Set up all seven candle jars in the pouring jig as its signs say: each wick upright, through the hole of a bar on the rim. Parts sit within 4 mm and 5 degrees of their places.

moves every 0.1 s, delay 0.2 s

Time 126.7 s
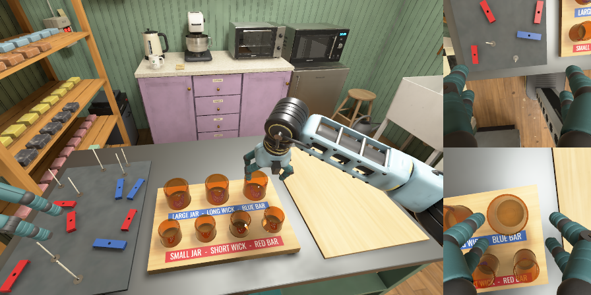C538 R533599349500594533600500501076t519454631i519546631m481546631r481453631e597567292 L417571293500598521600500504112t519566631i519434631m481434631r481566631e372554232

R550482451496500499500
R550484450496500500500
R550484450496500500500
R550485450496500500500
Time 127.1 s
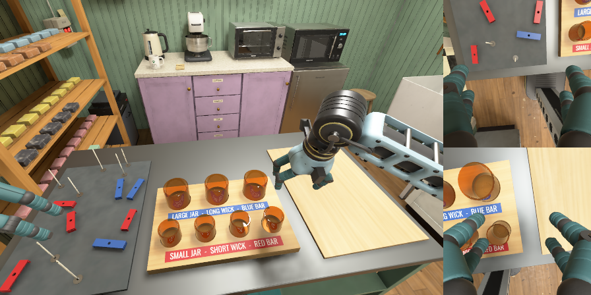C538 R550591333500595530600500500076t519454631i519546631m481546631r481453631e612564279 L417570293500598521600500504112t519566631i519434631m481434631r481566631e372554232

R550485450496500499500
R550485450495500499500
R550485450
R550484450496501500500
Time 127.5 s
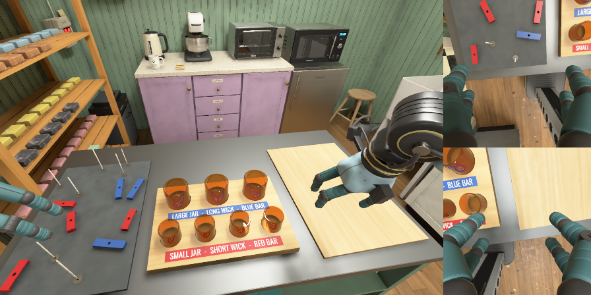C538 R567586316500596527600500501076t519454631i519546631m481546631r481453631e624557257 L417570293499598521600500504112t519566631i519434631m481434631r481566631e372554233

R549484450496501500500
R546485452496500500500e492483419
R539487459496500500500
R531491469
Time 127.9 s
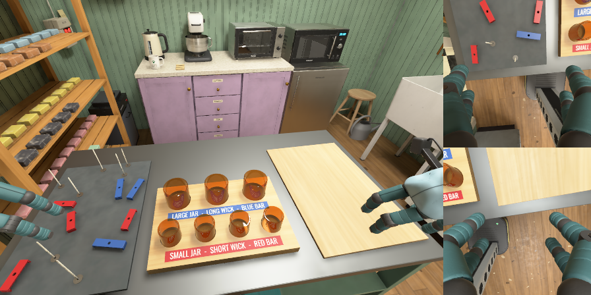C538 R584581300500597523600500500076t519454631i519546631m481546631r481453631e626548227 L417570293499598521600500504112t519566631i519434631m481434631r481566631e372554233

R519495481
hold
hold
hold
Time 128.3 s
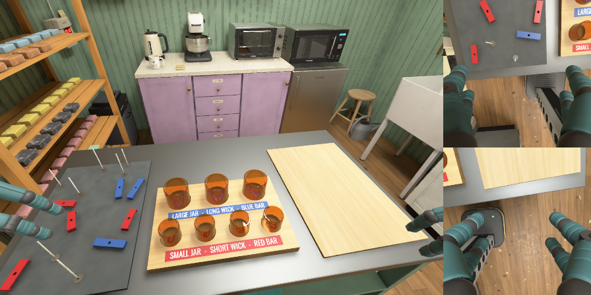C538 R592579292500598521600500500076t519454631i519546631m481546631r481453631e622547214 L417570293499598521600500504112t519566631i519434631m481434631r481566631e372554233

hold
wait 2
R501499499
hold
hold
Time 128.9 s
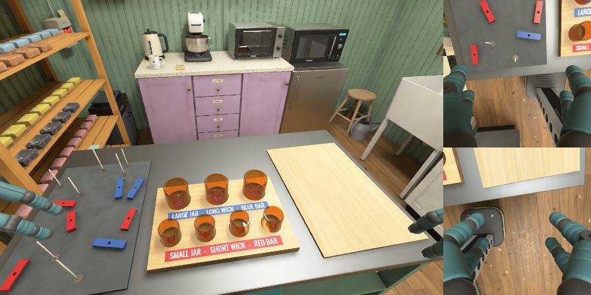C538 R592579292500598521600500500076t519454631i519546631m481546631r481453631e623547214 L417570293499598521600500504112t519566631i519434631m481434631r481566631e372554233

hold
L499503508501500500500t500493500i500507500m500507500r500493500
L498506519503500500500t500488500i500512500m500512500r500488500
L498511534505500500500t500488500i500512500m500512500r500488500
L497514544507499500500t500489500i500511500m500511500r500489500
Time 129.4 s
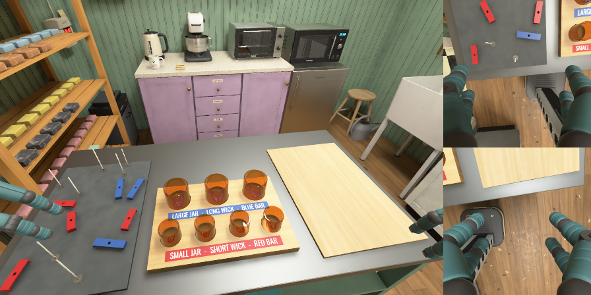C538 R592579292500598521600500500076t519454631i519546631m481546631r481453631e623547214 L417571296499598522600500504103t519559631i519440631m481440631r481560631e372553234

L496517553508499501500t500489500i500511500m500511500r500489500
L496519558509499501500t500489500i500511500m500511500r500489500
L495520560510500501500t500489500i500511500m500511500r500489500
L495520561510500500500t500489500i500511500m500511500r500489500
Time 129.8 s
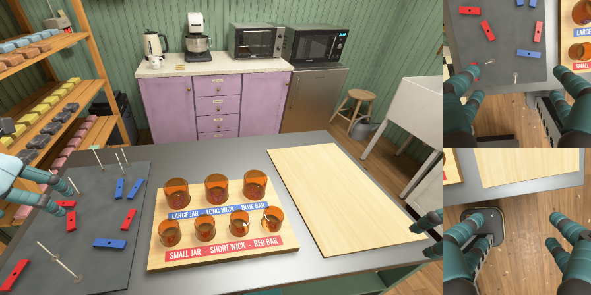C538 R592579292500598521600500500076t519454631i519546631m481546631r481453631e623547214 L416576311499596528600500505079t519547631i519452631m481452631r481549631e373548239

R500500499 L495519561510500500500t500489500i500511500m500511500r500489500
L496519561510499500500t500488500i500511500m500511500r500489500
L496519561511499501500t500488500i500512500m500512500r500488500
L496520561511500501500t500487500i500512500m500512500r500488500e514488532
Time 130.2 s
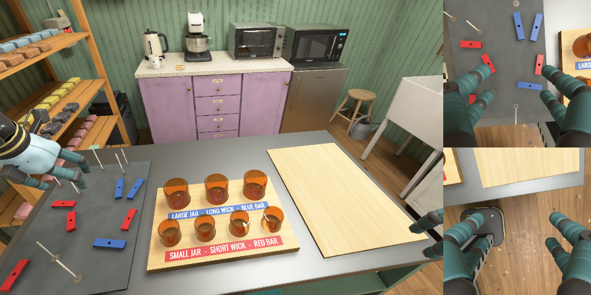C538 R592579291500598521600500500076t519454631i519546631m481546631r481453631e623547214 L414583332498593537600500505053t519533631i519464632m481464632r481536632e375542249

L495519561511500501500t500489500i500513500m500513500r500487500
L495519561510500501500t500494499i500511499m500511499r500489499
L495519561510499501500t500496499i500506499m500506499r500494499
L496519559510499500500t500496499i500504499m500504499r500496499
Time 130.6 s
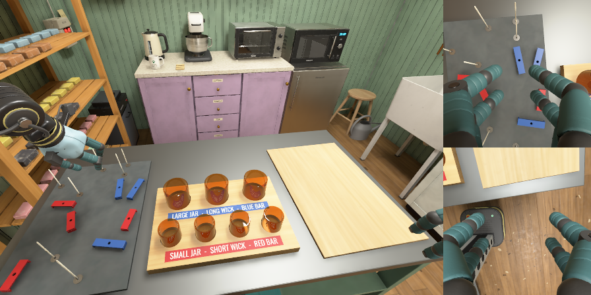C538 R592579291500598521600500500076t519454631i519546631m481546631r481453631e622547213 L412590354497588547600500506024t519518631i519478632m481478632r481522632e381539261

L496517554510499500500t500491497i500512496m500512496r500488496
L496515547509500500500t500497499i500506498m500506498r500494498
L497511537507500501500t500493497i500514495m500514495r500486495
L498508528506500501500t500505502i500495502m500495502r500505502
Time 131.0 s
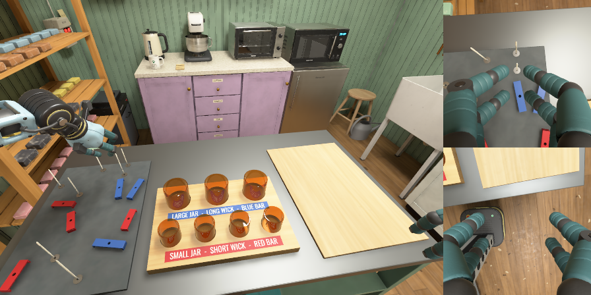C538 R592579291500598521600500500076t519454631i519546631m481546631r481453631e622547213 L411597376497583556600500507006t519511629i519489629m481489629r481511629e388541273

L499504516
L499501507r500508503
L499500501
hold
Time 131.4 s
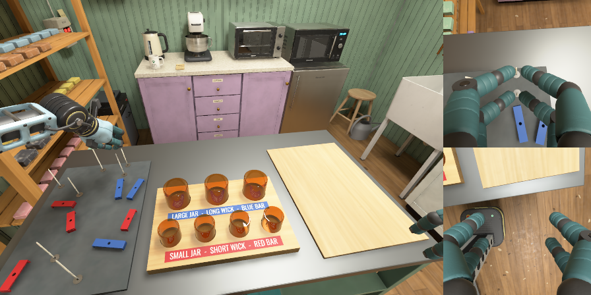C538 R592579291500598521600500500076t519454631i519546631m481546631r481453631e622547213 L410600384496580560600500506012t519515631i519486630m481486630r481514630e392543278

hold
L500508497
L501516495
L500522495e500504501
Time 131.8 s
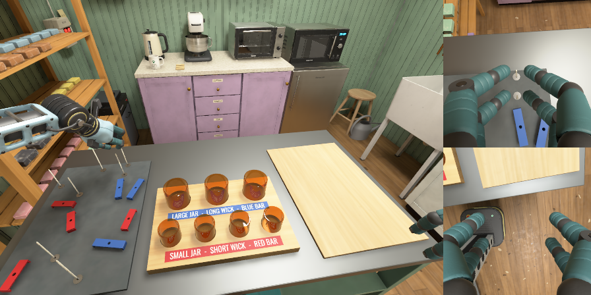C538 R592579291500598521600500500076t519454631i519546631m481546631r481453631e622547213 L410601384496580560600500507015t519516631i519484631m481484631r481516631e392543278

L500520496
L500514497
hold
hold
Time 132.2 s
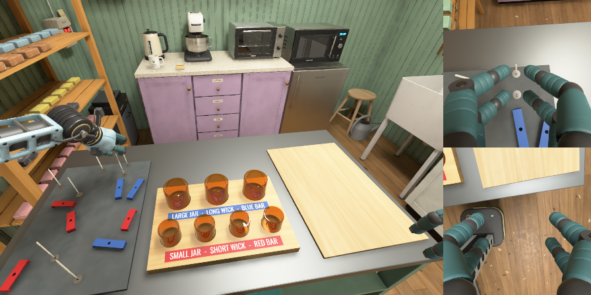C538 R592579291500598521600500500076t519454631i519546631m481546631r481453631e622547213 L410607383496580560600500507015t519516631i519484631m481484631r481516631e392544278

hold
Lt500495500i500504500m500504500r500496500
hold
Lt500495500i500504500m500504500r500496500
Lt500495500i500504500m500504500r500496500
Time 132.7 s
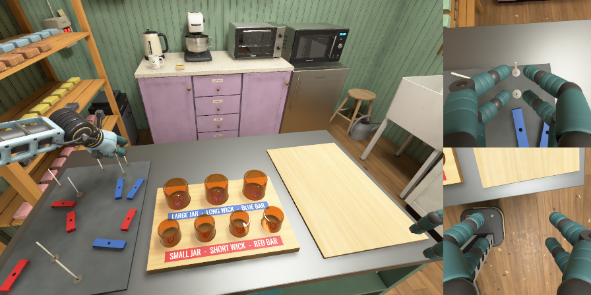C538 R592579291500598521600500500076t519454631i519546631m481546631r481453631e622547213 L411608383496580560600500507010t519512631i519486631m481486631r481513631e392544278

Lt500495500i500504500m500504500r500496500
Lt500495500i500504500m500504500r500496500
Lt500496500i500504500m500504500r500496500
Li500504500m500504500r500496500
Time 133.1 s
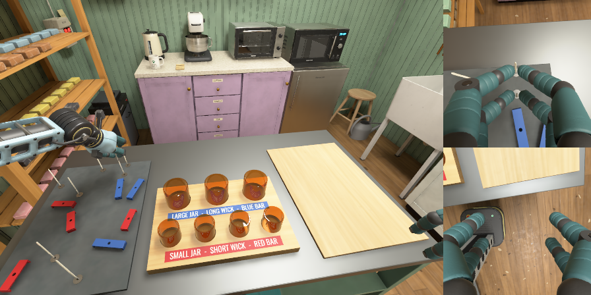C538 R592579291500598521600500500076t519454631i519546631m481546631r481453631e622547213 L411608383496580560600500507000t519506631i519491631m481491631r481509631e392544278

Lt500499500i500503500m500501500r500499500
Lt500497498i500505498m500505498r500495498
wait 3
L500489499t500497499
L501477498
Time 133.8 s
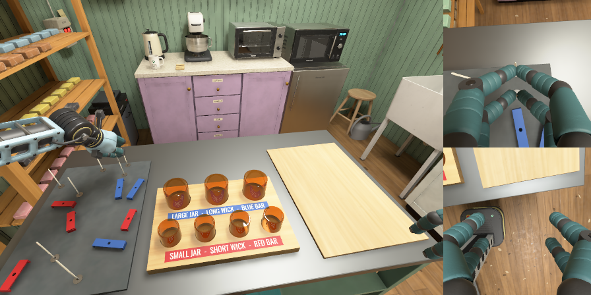C538 R592579291500598521600500500076t519454631i519546631m481546631r481453631e622547213 L411608383496580560600500507000t519505631i519492631m481492631r481508631e392544278

L510464496
L520458492
L536459487
L549465484500499500500i500503498
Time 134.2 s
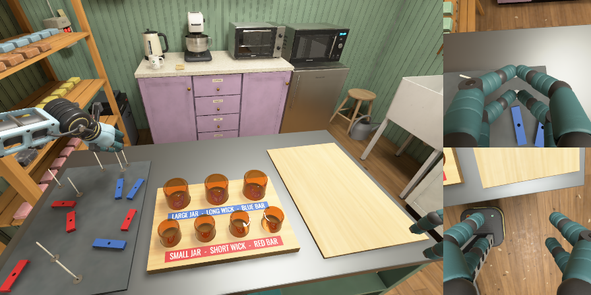C538 R592579291500598521600500500076t519454631i519546631m481546631r481453631e623547213 L414598382496580560600500507000t519505631i519492631m481492631r481508631e392541277

L558474481e514479505
L562481480e518480509
L563485479t500498499e520481510
L563486479e523483512
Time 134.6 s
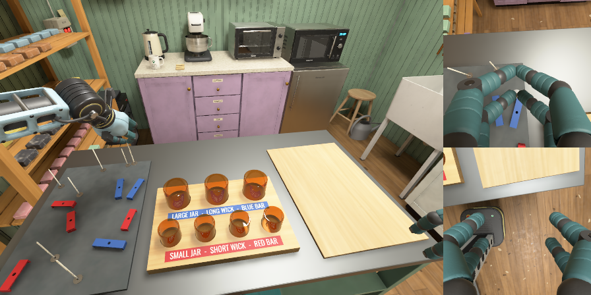C538 R592579291500598521600500500076t519454631i519546631m481546631r481453631e622547213 L432587376495580560600500508000t519505631i519492631m481492631r481508631e395534278

L563486479e527484513
L563486479500499500500e530484514
L563487479e533485514
L563487478e536485513
